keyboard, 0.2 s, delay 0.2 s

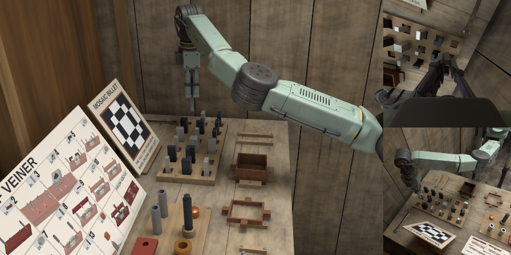R -22 522 1203, -1 100 0, -10 0 99, 11. Base. Camera 675, -2 48 88, 100 4 0

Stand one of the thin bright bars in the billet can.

> d20 s27 q8 x11
